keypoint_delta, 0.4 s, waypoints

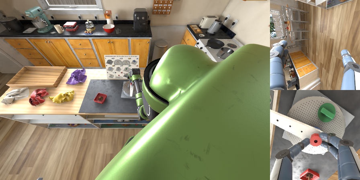R -34 780 619, 0 100 0, 51 0 -86, 23, tips 0 -20 145, 12 20 147, -12 20 147. L -545 656 -179, -82 57 9, 57 82 -6, 126, tips 0 75 145, 12 -74 147, -12 -74 147. Base. Head -54 56. Camera 922, 0 83 56, 100 0 0

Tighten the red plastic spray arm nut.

R499500499472500469529500531t500496500i500504500m500504500 L500500500 B500500500
